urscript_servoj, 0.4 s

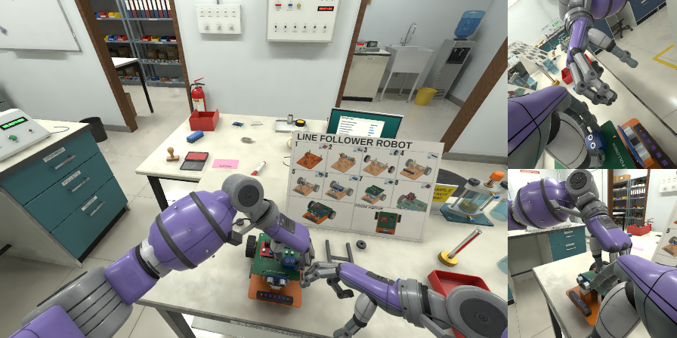R joints -15 26 23 135 80 -66 -9, 274 -169 107, -7 63 -77, 93 32 17, 80, tips 15 -1 124, 24 95 125, 6 94 126, -10 40 66. L joints 67 7 -61 87 75 -78 -46, 378 -138 89, -4 -4 -100, 35 94 -5, 21, tips 15 -30 124, 24 -66 125, 6 -66 124, -10 -40 60. Torso joints 477. Base. Camera 148 -14 560, 78 -13 -61, -16 -99 0
servoj([-0.2677, 0.4479, 0.3947, 2.3615, 1.4046, -1.1510, -0.1611]) # right
rq_move(42) # right
set_thumb([0.015, -0.001, 0.124]) # right
set_index([0.024, 0.095, 0.125]) # right
set_middle([0.006, 0.094, 0.126]) # right
set_ring([-0.010, 0.040, 0.066]) # right
servoj([1.1773, 0.1183, -1.0575, 1.5200, 1.3020, -1.3654, -0.8098]) # left
rq_move(200) # left
set_thumb([0.015, -0.030, 0.124]) # left
set_index([0.024, -0.066, 0.125]) # left
set_middle([0.006, -0.066, 0.124]) # left
set_ring([-0.010, -0.040, 0.060]) # left
set_torso([0.477])
set_base([0.000, 0.000, 0.0000])

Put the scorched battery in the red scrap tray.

set_ring([-0.010, 0.040, 0.067]) # right
servoj([1.2026, 0.1084, -1.0723, 1.5603, 1.2456, -1.3755, -0.7212]) # left
rq_move(239) # left
set_thumb([0.017, -0.051, 0.117]) # left
set_index([0.023, -0.056, 0.122]) # left
set_middle([0.005, -0.056, 0.120]) # left
set_ring([-0.010, -0.041, 0.057]) # left
set_base([0.000, 0.000, -0.0002])
